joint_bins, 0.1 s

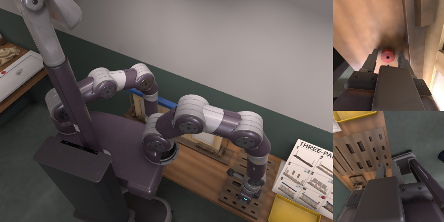R joints 84 38 48 81 0 12 16, 100 -538 152, 0 0 -100, -99 17 0, 21. L joints -40 81 12 87 2 0 92, 323 -36 19, -1 1 -100, 80 -59 -1, 60. Torso joints 891. Base. Camera -400 -393 1276, 58 22 -78, 34 -94 -2

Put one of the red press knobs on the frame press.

128 128 128 128 128 128 128 57 128 128 127 129 131 127 125 54 128 128 128 128
